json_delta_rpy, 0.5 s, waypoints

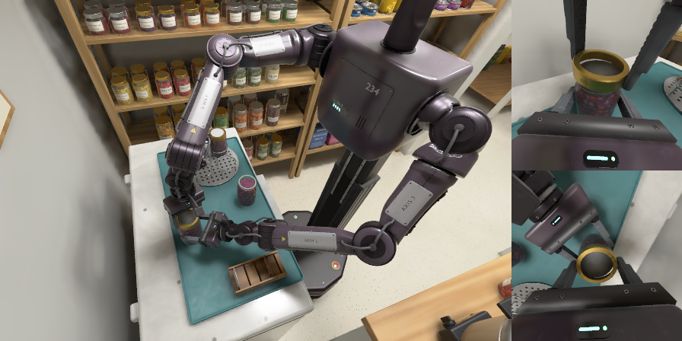R 603 -120 988, 7 1 -100, 99 16 7, 73. L 602 -116 926, 63 -70 -34, -74 -67 0, 75. Base. Camera 684 316 1729, -39 -51 -77, -83 55 7

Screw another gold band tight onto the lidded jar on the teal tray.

{"right": {"position": {"x": 1.9, "y": -0.1, "z": -6.6}, "rotation": {"roll": -0.9, "pitch": 4.2, "yaw": -0.5}, "grip": 0.58}, "left": {"position": {"x": 0.1, "y": -0.9, "z": 0.0}, "rotation": {"roll": 0.0, "pitch": -0.1, "yaw": -0.2}, "grip": 0.59}, "base": {"forward": 0.0, "left": 0.1, "turn_left": 0.0}}
